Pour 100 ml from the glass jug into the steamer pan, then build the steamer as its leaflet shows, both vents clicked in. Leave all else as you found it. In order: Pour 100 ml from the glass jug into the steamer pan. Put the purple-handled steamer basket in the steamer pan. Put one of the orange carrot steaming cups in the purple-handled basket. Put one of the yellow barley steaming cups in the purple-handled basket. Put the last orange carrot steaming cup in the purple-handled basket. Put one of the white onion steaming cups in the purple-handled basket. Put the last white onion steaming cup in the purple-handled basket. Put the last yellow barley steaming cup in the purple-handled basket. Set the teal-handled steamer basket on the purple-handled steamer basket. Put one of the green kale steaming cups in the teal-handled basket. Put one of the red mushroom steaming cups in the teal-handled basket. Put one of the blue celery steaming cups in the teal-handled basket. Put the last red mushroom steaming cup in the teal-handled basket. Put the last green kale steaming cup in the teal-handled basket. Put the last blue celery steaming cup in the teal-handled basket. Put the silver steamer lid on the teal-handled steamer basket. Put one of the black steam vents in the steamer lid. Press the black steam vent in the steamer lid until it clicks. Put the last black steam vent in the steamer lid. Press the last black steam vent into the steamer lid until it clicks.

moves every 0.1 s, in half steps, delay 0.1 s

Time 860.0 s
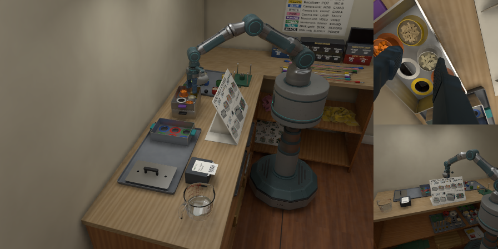C535 R500739694499600500548501412056e588637702

R524480601501520498500
R525496602500520500500
R523510603500520500500
R523520603500520500500
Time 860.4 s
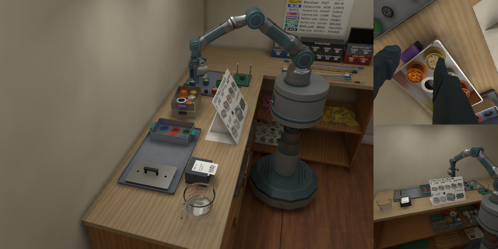C535 R505734715500600500535500406059e592631713

R523526601500520500500
R524528601502522501500
R526528602502522500500
R524528599500520500500
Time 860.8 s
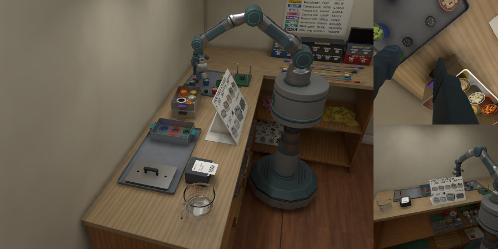C535 R509740737500600500520500402059e593632723

R524528599500520500500
R523528600502520500500
R523526601502520500500
R523526599502520500500
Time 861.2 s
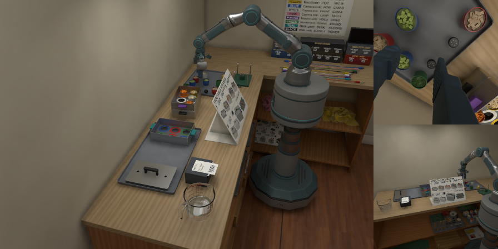C535 R514747759500600500505500400059e593635735

R522528600502520500500
R524530600502520500500
R524528599500520500500
R523526594500520500500
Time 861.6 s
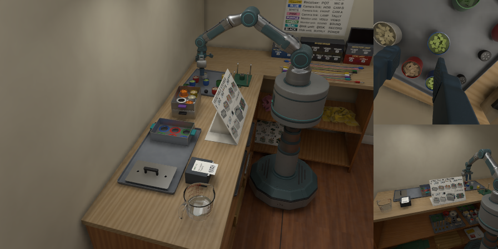C535 R518753781500600500490500401059e593641746

R519522580502516500500
R515516560502512502500
R508506531
R504500507502502500500
